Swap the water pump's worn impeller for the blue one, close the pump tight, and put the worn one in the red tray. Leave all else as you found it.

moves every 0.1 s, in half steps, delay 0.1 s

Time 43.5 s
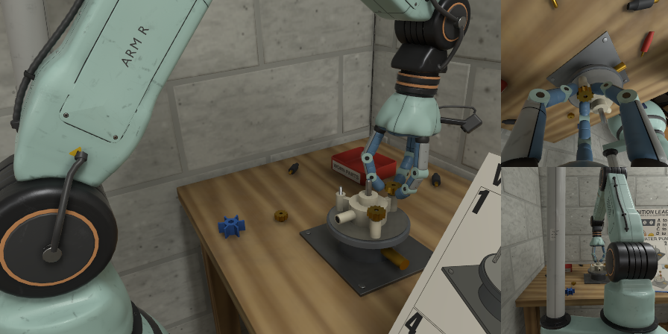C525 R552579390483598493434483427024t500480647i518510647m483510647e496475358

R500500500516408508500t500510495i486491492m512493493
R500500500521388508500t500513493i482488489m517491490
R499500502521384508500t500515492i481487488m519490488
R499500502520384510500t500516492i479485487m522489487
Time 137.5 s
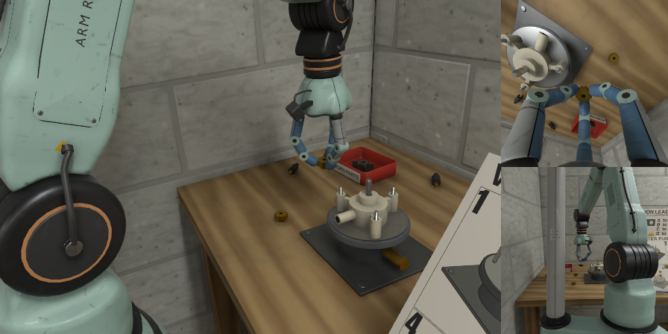C525 R527571404500600501459499591019t500481645i515508644m485508645e475462353

R540472407497474501500
R542486403497474501500
R541498405497474501500
R533512417498478499500
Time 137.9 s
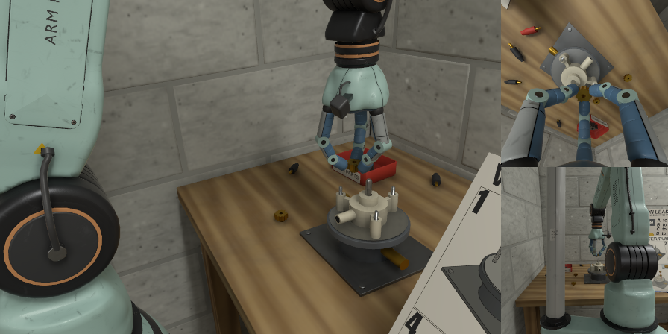C525 R535565384500600502442499582019t500481645i515508644m485508645e471460344

R526524436498482499500
R514532466
R506536490
R500524500m523488485
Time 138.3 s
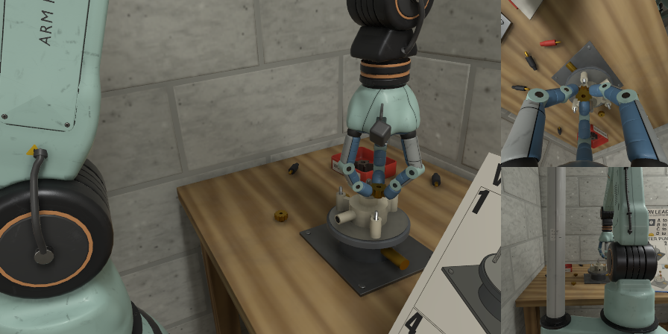C525 R540570373500600501434499575019t500481645i515508644m485508645e473460343

hold
R500500500
hold
hold
R500500500500498500500
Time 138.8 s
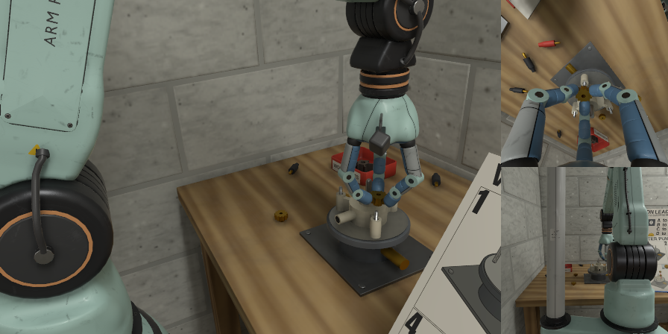C525 R540573373500600501434500575019t500481645i515508644m485509644e474461343

hold
R500500500500500500500
hold
hold
R497506501
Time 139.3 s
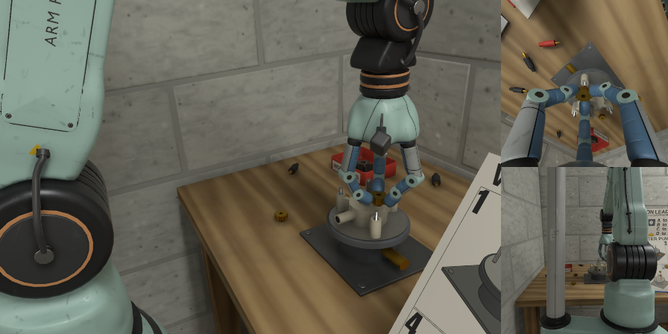C525 R540573373500600501434500575019t500481645i515508644m485509644e474461343

R494512501
R496512502
R499510502
R500508500
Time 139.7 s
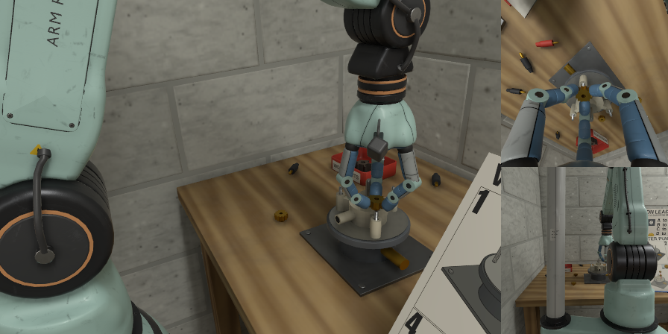C525 R539575373500600501434500575019t500481645i515508644m485509644e475461344

R500508500
R500508500
R500508500
hold
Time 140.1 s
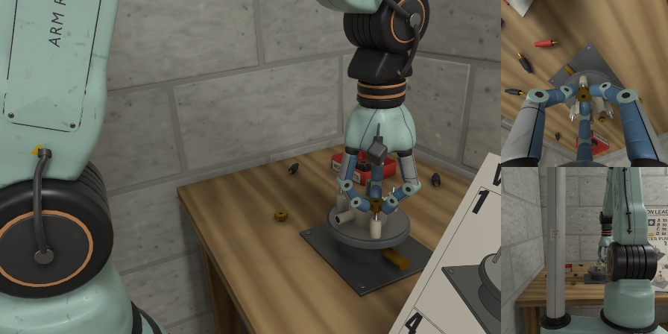C525 R539576373500600501434500575019t500481645i515508644m486509644e476461344

hold
R498508499
R497508498
R498506496
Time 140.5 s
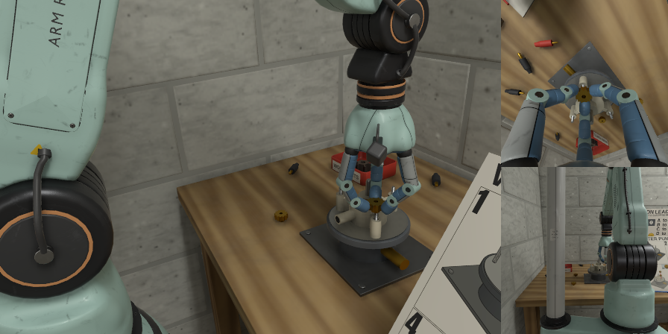C525 R539576373501600501434500575019t500481645i515508644m486509644e475461344

R502508497
R504508498
R504504500
R502498504
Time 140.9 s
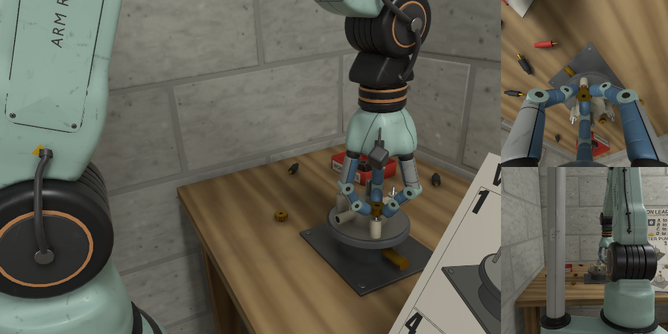C525 R540577373500600500434500575019t500481645i515508645m486509644e476462344

R500498504
R498500503
R498500503i477489486m522486485
R496500502
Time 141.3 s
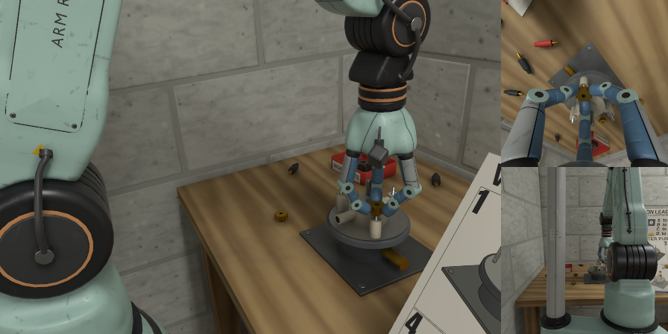C525 R540577373500600500434500575019t500481645i515508645m486509644e476462344

R494500501
R496500500
R497500498
R498500499
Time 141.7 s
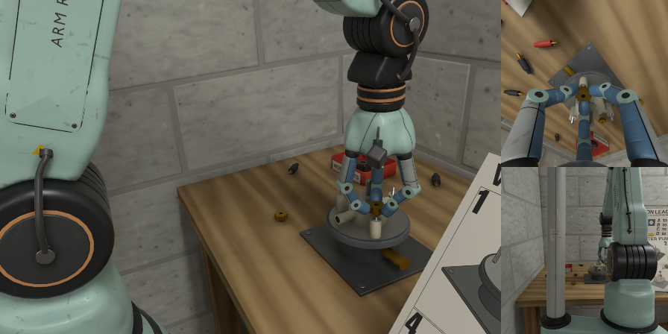C525 R539577373500600500434500575019t500481645i514508644m485508644e476461344

R500500500
hold
hold
hold
Rm523488485
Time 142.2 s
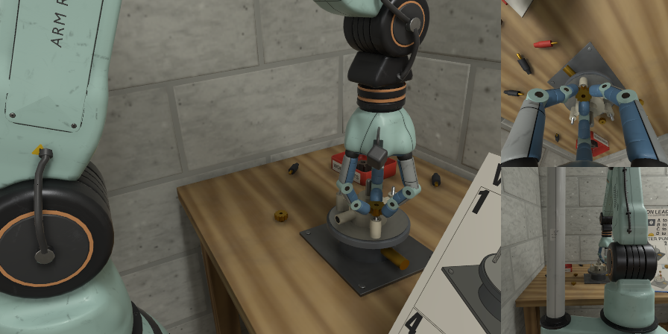C525 R539577373500600500434500575019t500481645i514508644m485508644e476461344

hold
hold
R497504501
R497510501
R500512500
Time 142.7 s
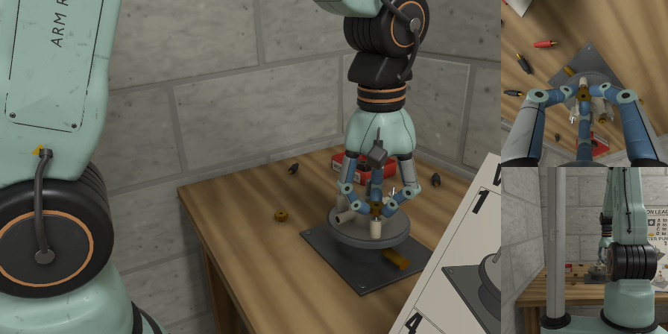C525 R539577373500600501434500575019t500481645i514508645m485508644e476461344

R500510500
hold
hold
R500504500504548500500
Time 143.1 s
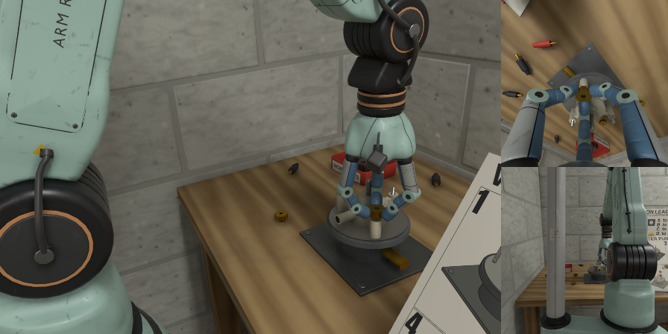C525 R539578373501600501434500575019t500481645i514508644m485508644e477462345

R501502498511594502500
R499504497517614506500
R499504497522614509500
R498504496520614513500
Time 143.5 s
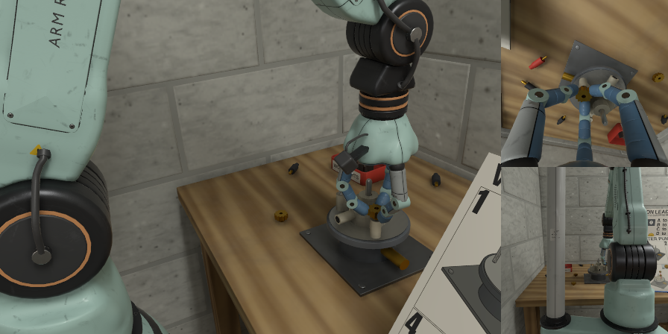C525 R540579373501600507482493598019t500481645i514508645m485509645e476461343

R498504496517612518500
R498504499512614519500
R497504501505614522500t500515493i477486485m524485484
R499504502502614523500
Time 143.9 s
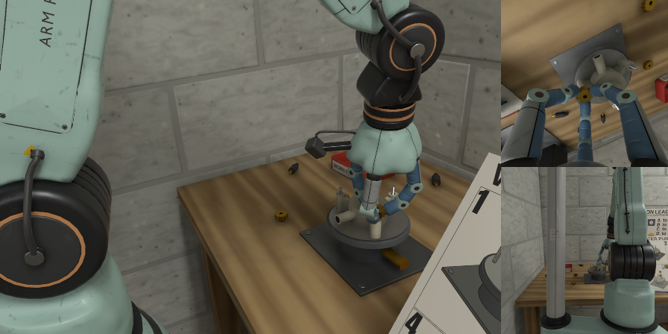C525 R540579372502598519562484577019t500483644i515510646m486510645e475461341

R499504502502614523500
R496504502502614523500i475487483m522485485
R496504502502612523500
R498504503501612522500
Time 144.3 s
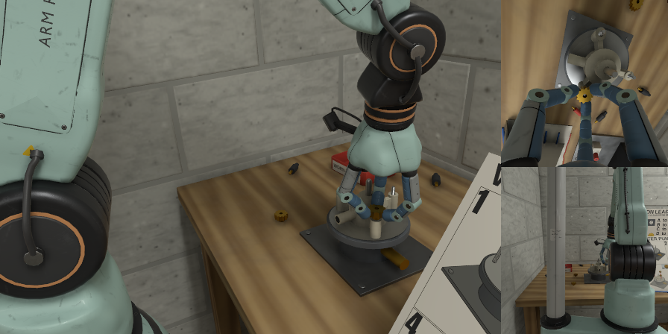C525 R540579372501598519600498505019t500482644i516508646m487511644e475461341

R498504503501614522500i474488483m520484486
R498504503502614523500
R498504503502614523500
R498504503502612523500i474490484m519485488
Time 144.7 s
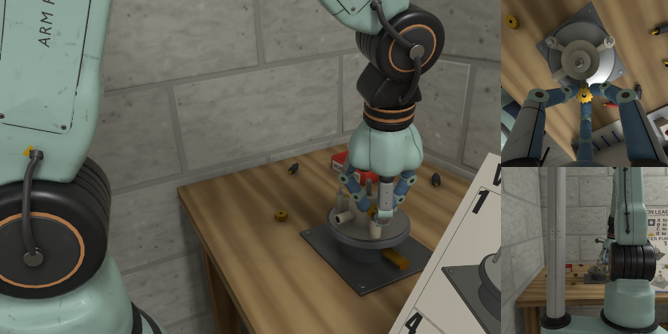C525 R540579372501598519561514422019t500481645i516508645m487510643e475461341

R498504503502614523500
R498504503502614523500
R498504503501614522500
R498504503501614522500
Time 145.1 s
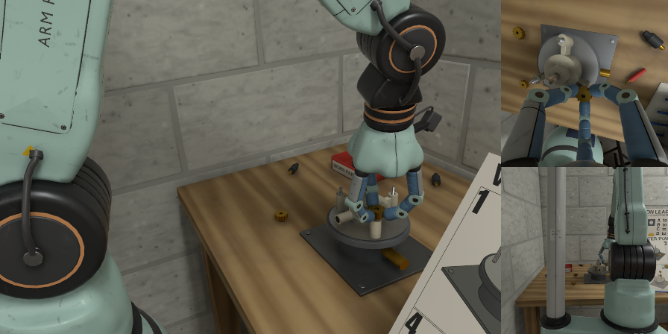C525 R540579372501598519491519402019t500481645i515508644m486508644e475461341

R499504506502614523500t501518490i477490486m522487486
R500504504502614523500
R500504504501606522500i478489487
R500504504501566513500
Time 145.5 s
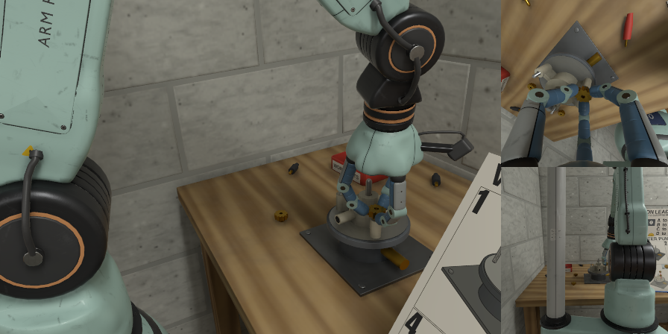C525 R540579372501598519414511451019t500481645i513509644m484508645e475461341

R500504504501526506500t501517491i479488488m524487484
hold
hold
R500502504t500513494i484491491m519490489
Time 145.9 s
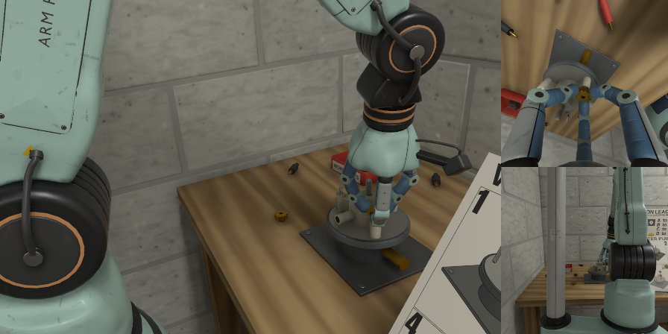C525 R540579372501598519405507469019t500481645i513509644m484508645e476461341

R499498502501494498500t500504498i494497498m507496497
R499490502501456491500t500499500i501500500m499500500
R498482499501414484500t500498500i501501500m498501500
R498484499501396479500
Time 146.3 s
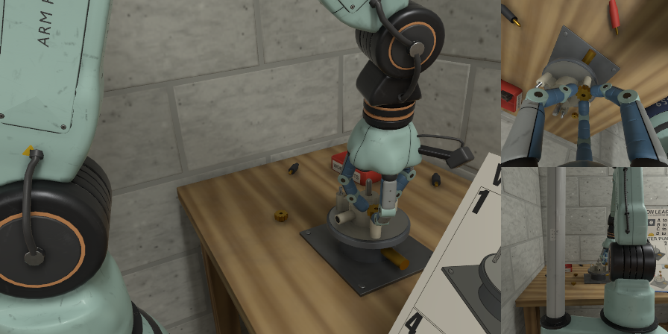C525 R539577372501598519420512441023t500479645i516511645m483508646e474460341

R500494500499392478500
R500500500498392480500t500501500
R502500501498392480500t500501500i501500500m498501500
R500500500501394479500t500499500i502500500
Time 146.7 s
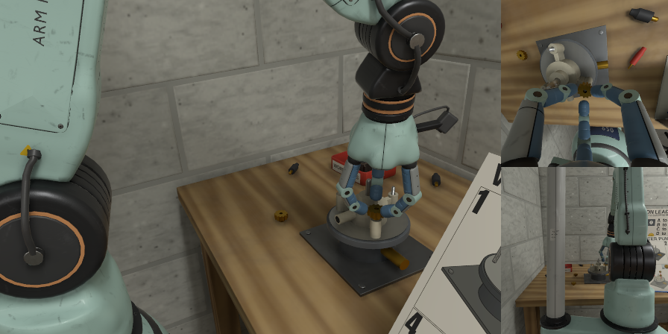C525 R539576372501598519480519404024t500479645i515511644m482509646e473460341

R500500500501392479500i502500501m499501500
R501500498499392478500t500498501i503501502m499502501
R500502500499392478500t500498501i504501502m499502501
R500500500498392480500t500498501
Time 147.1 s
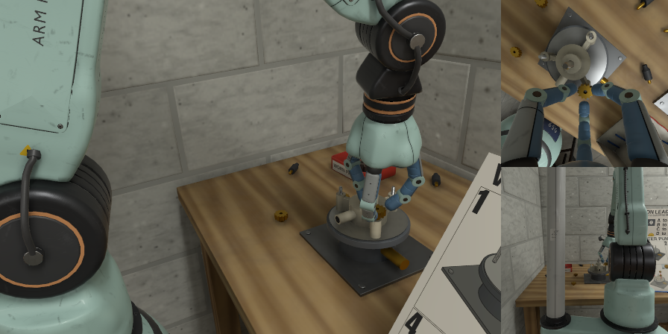C525 R539576372502598519558515420028t500478646i518511646m480511646e473460341

R500500500498392480500m499501500
R500500500499394478500i502501500
R500500500499394478500
R500500500498392480500m499500500
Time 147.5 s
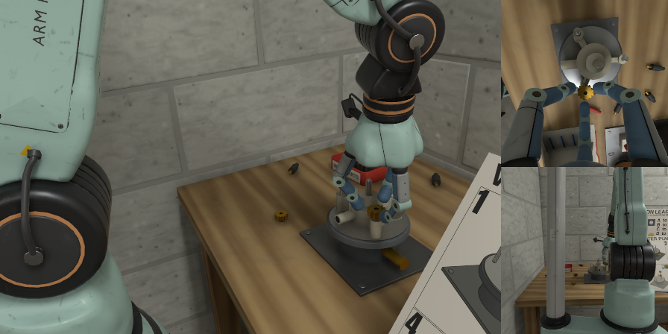C525 R539576372502598519599501486032t500476646i521512646m479512646e473460341

R500500500498392480500
R500500500500392481500
R500500500499392478500
R500500500499392478500
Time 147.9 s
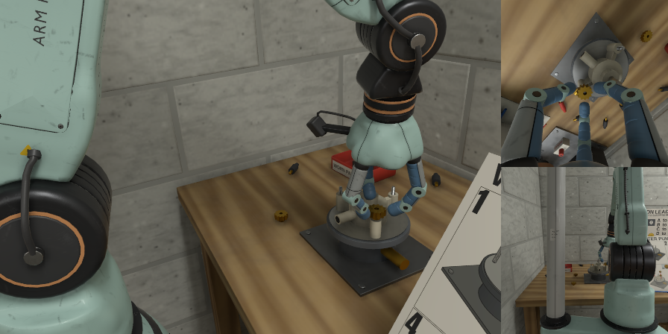C525 R539576372501598519570485570033t500476646i521512646m479512646e473460341

R500500500498392480500
R500500500498392480500
R500500500499392478500
R500500500499392478500
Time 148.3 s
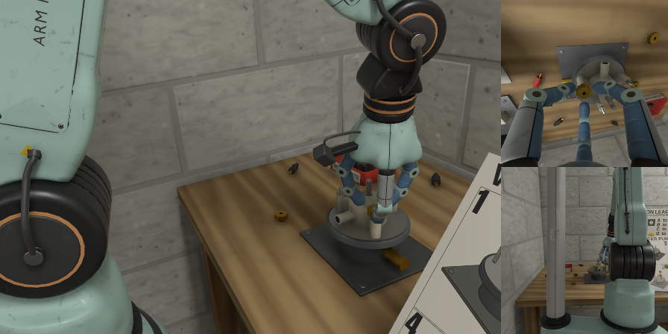C525 R539576372501598519506481598033t500476646i521512646m479512646e474460341

R500502500499394478500
R500504500498394480500
R499508502498392480500
R501512503499392478500
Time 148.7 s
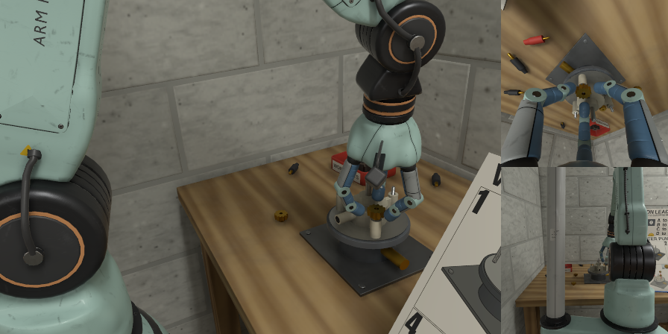C525 R539577372501598519431487572033t500476646i521512646m479512646e474460341

R501514503500400481500
R501510503500438488500
R499504502500478496500
hold
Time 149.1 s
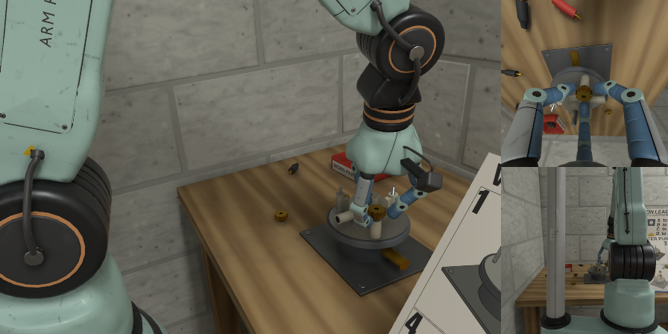C525 R540579373501598520402497522033t500476646i521512646m479512646e476461341

hold
R501500498500502500500t500505500i497498500m504498500
R503500499500504500500
R502500501500504500500t500505500i497498500m504498500
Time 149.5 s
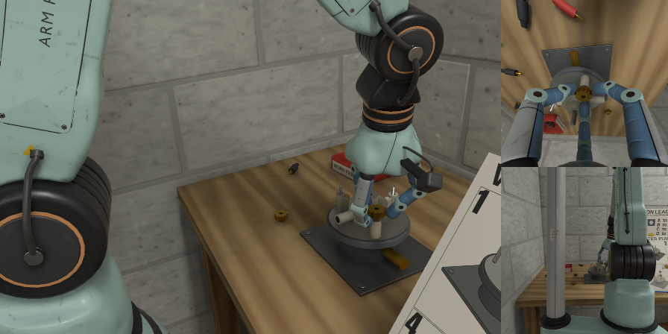C525 R540579372501598520403497523027t500479647i519511646m481511646e475461341

R500500500501512503500t500499500i496498500m504498500
R498500499501550510500m504498500
R500502500500592519500i496498500
R500500500501612522500t500510496i492496496m508494495
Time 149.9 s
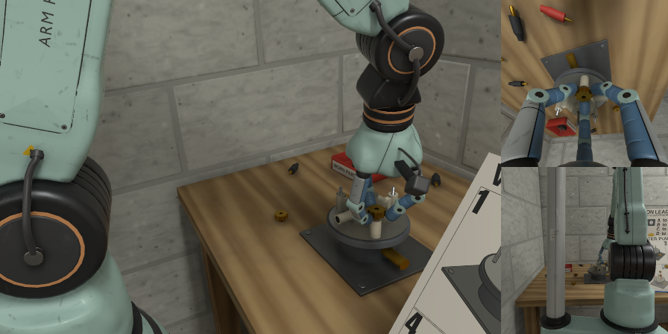C525 R540579372501598520412492547024t500478647i517510647m484510647e475461341

R500500500501614522500t500518492i483490489m518488488
R500500500500616523500t500523489i475486483m525484482
R500500500501616524500i476487484
R498498499502616523500
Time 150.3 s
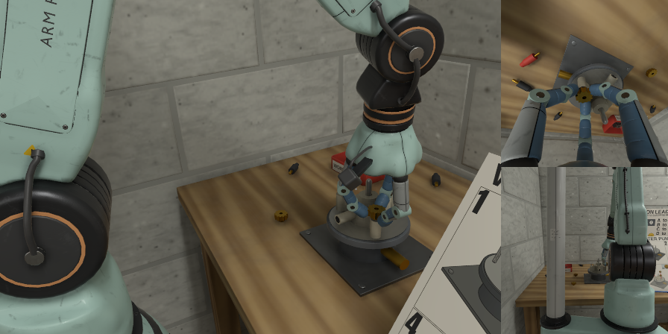C525 R540579372501598519491481598020t500481646i515508646m486510646e476461341

R497498501501616522500t500520490
R497500501502616523500
R497500501502614523500
R497498501501616524500
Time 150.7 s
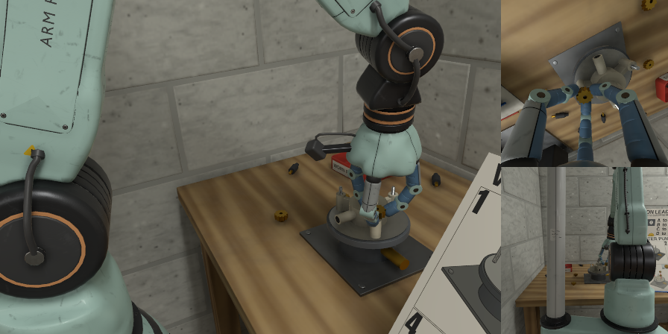C525 R540579372502598519563484576019t500482646i516508646m487511645e476461341

R496498502501616524500i474488483m521483485
R496498502502616523500
R496498502502616523500
R496498502502616523500
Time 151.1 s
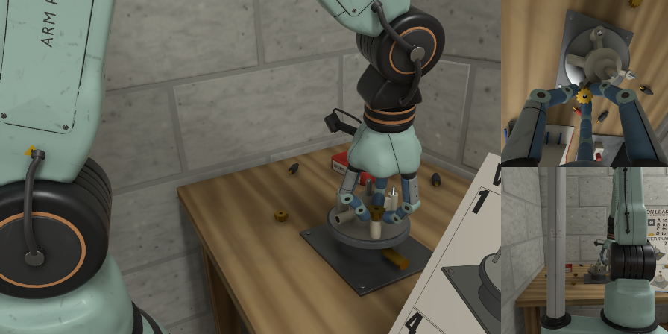C525 R540579372501598519600500490019t500482646i516508646m488511645e476461341

R498500503502616523500
R498500503502616523500i473489482m519483487
R498500503502616523500
R498500503502616523500
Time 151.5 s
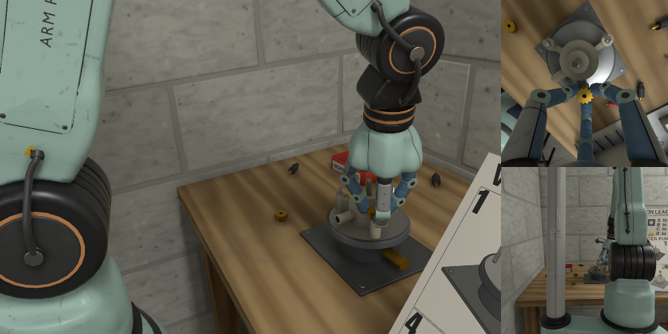C525 R540579372501598518556515419019t500482646i516508646m488511644e476461342

R498500503503616521500
R498500503503614521500
R500500504502614523500t500521489i474491484
R500500504502616523500
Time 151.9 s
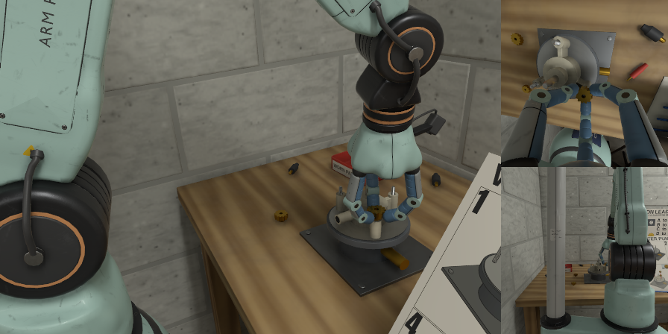C525 R540579372501598519483519403019t500481646i515508645m487510645e475461341

R498500503502618523500
R498500503502616523500
R498500503502608520500i476489485m523485485
R498500503501566513500
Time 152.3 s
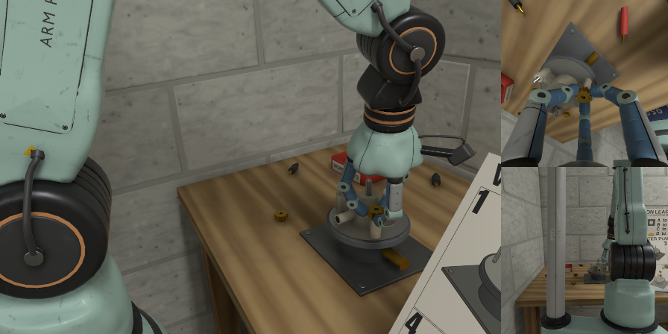C525 R540579372501598519413510451019t500482646i513510644m485509646e476461341

R498500503501524506500
hold
hold
R498498503t500516492i482491490m519488489
R498496503501492498500t500506498i494497497m507496497
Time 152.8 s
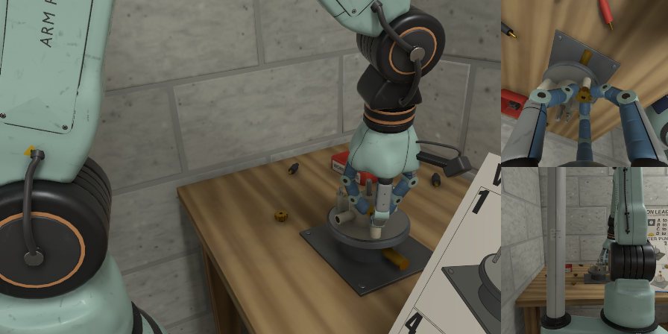C525 R540579372501598519405507469019t500482646i513510644m485509646e476461341

R499488502501454491500t500499500i501500500m499500500
R498480499501414484500t500497500i502501500m497501500
R499484497499394478500t500496499i502502499m496502499
R501492498499390478500i502501499
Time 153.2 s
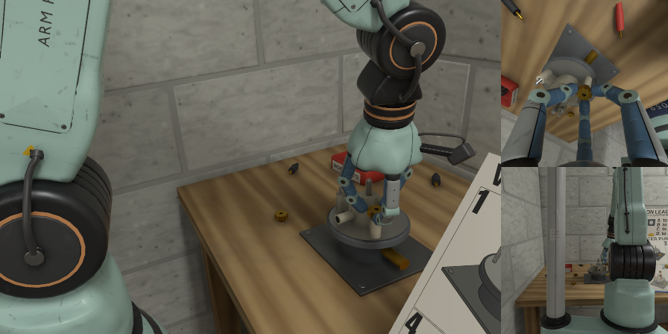C525 R539577372501598519427514433025t500479647i516511645m483510647e474460341

R500500500498392480500t500498500i502500500
R500502500501392479500t500499500i502500501m498501500
R500500500501392479500i503500502
R500500500499394478500
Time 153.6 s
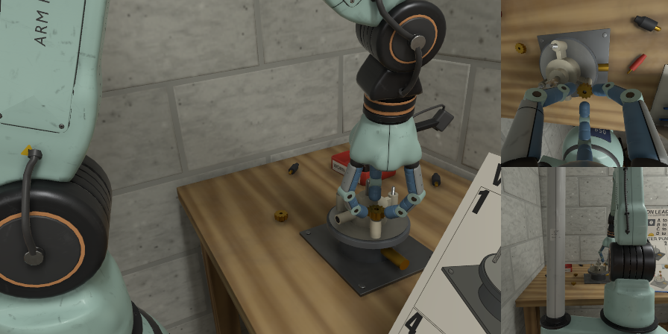C525 R540576372501598519491519402030t500476646i518512645m480512646e474460341

R500500500499392478500t500499500i502500501
R500500500499390478500
R500500500498392480500
R500500500498392480500
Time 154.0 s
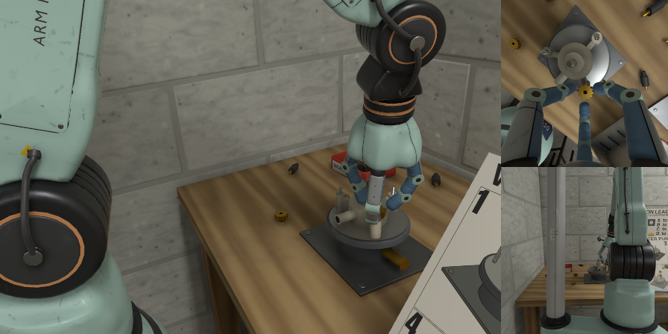C525 R540576372501598520574512434032t500475646i521512646m479512646e474460341

R500500500499392478500
R500500500499392478500
R500500500499392478500
R502500501498394480500
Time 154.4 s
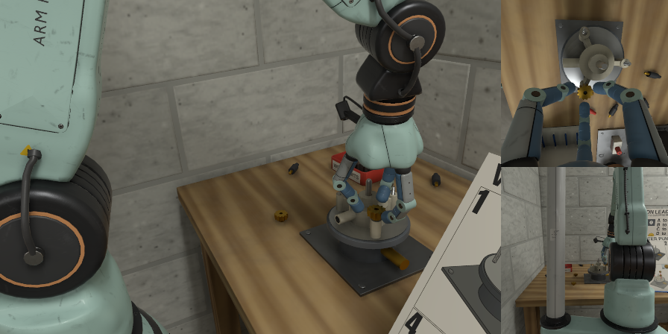C525 R539576372502598519600497508032t500475646i521512646m479512646e474460341

R500500500498394480500
R500500500498392480500
R500500500499392478500
R500500500499392478500
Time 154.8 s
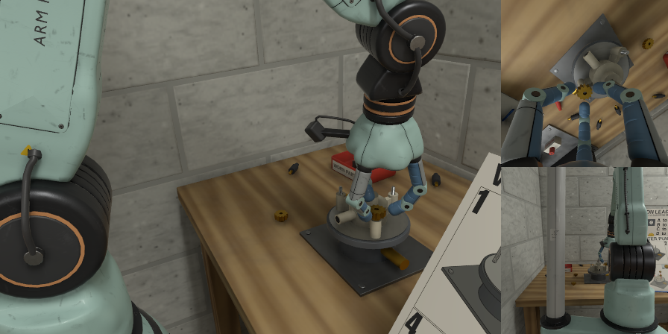C525 R540576372501598519569485570032t500475646i521512646m479512646e474460341

R500500500498392480500
R500500500498392480500
R500500500499392478500
R500500500499394478500
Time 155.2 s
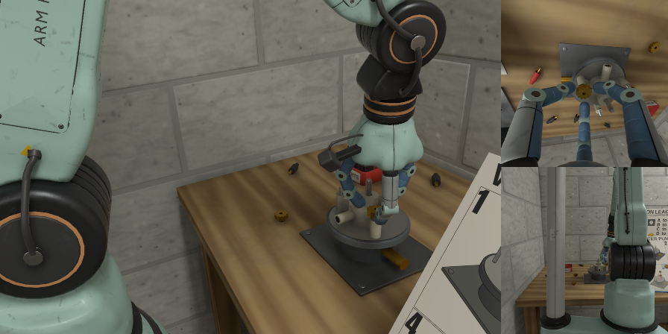C525 R540576372501598519494481598032t500475646i521512646m479512646e474460341

R500504500498394480500
R501508503498392480500
R501512503499390478500
R501514503500400481500
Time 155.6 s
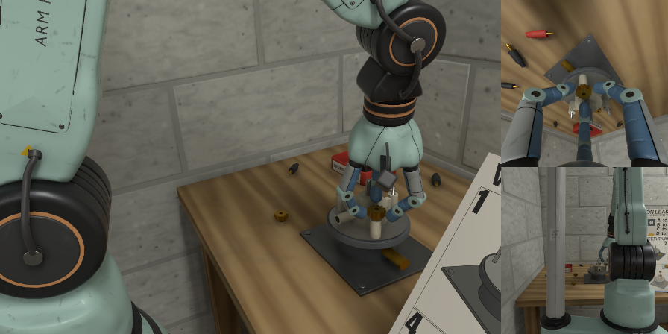C525 R540577372501598519423489563032t500475646i521512646m479512646e474460341

R499510502500438488500
R500504500500476496500
hold
hold
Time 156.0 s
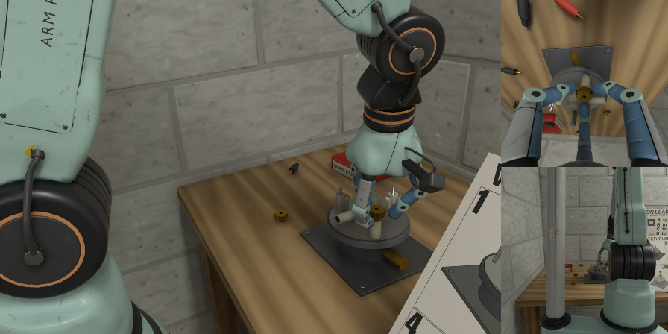C525 R540579372501598520402497519032t500475646i521512646m479512646e476461341

R499500502500504500500t500504500i496498500m503498500
hold
R500500500500504500500t500504500i496498500
R500500500499512502500t500504500i496498500m503498500
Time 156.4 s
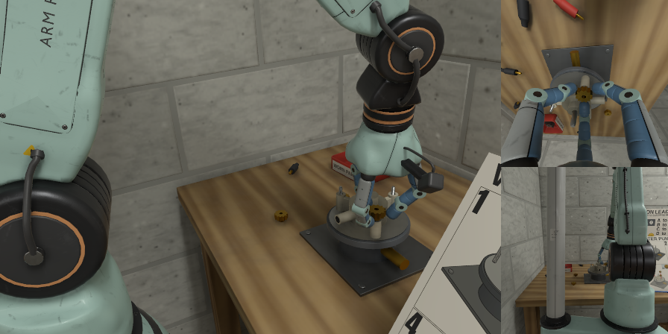C525 R540579373501598520402497521026t500479646i518510646m481511646e476461341

R500500500501552510500t500499500i501500500m503498501
R500500500500592519500i501500500m503498501
R500502500501612522500t500504498i494497497m503498498
R500502500501616522500t500514495i484491492m514492492
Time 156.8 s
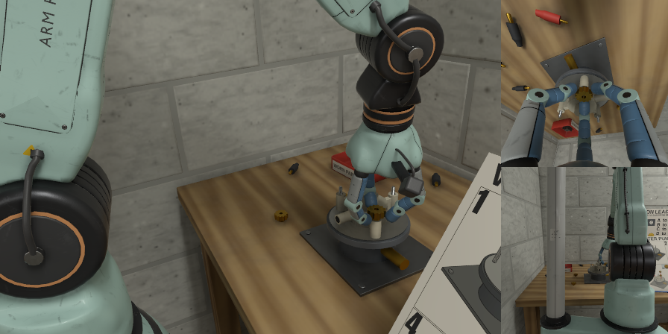C525 R540579372501598519423489563025t500478646i518510647m484509647e476461341

R500500500502616523500t500521490i476486485m522487485
R498500499501616524500t500521489i474486483m524486483
R498500499501616524500
R497498501501614522500t500520490m523485484
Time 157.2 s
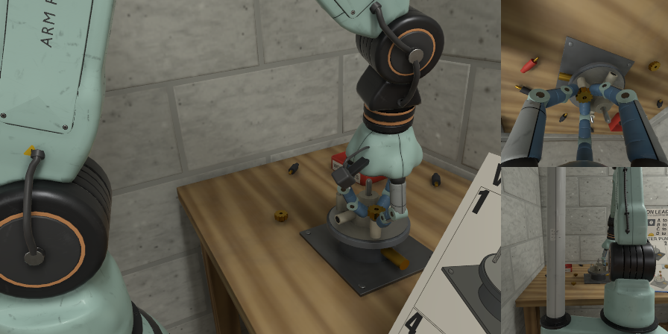C525 R540579372501598519490481598020t500482645i515509646m485510646e476461341

R497498501501616522500
R497498501502616523500
R497498501502616523500
R497498501502616523500m521485485
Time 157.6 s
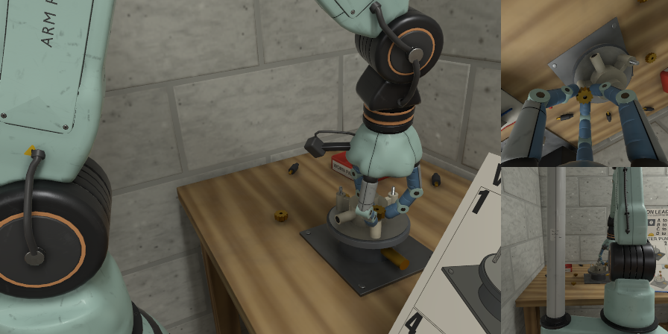C525 R540580372502598519577487562019t500482645i516509646m486510645e476461342

R496498502502616523500
R496498502504616524500
R496498502504616524500i473486482m520485488
R498498503502616523500
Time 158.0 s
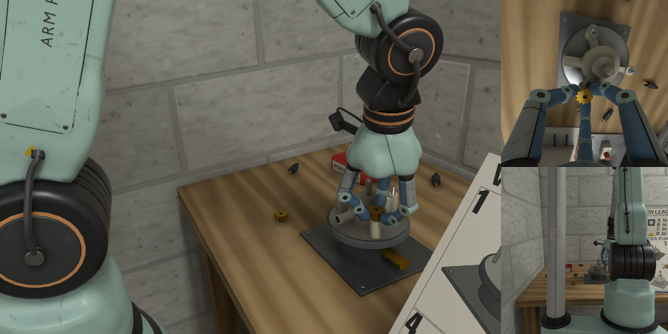C525 R540580372502598519600500491019t500482646i516509646m486510644e476461341

R498498503502616523500
R498500503502616523500
R498500503502616523500
R498500503502616523500
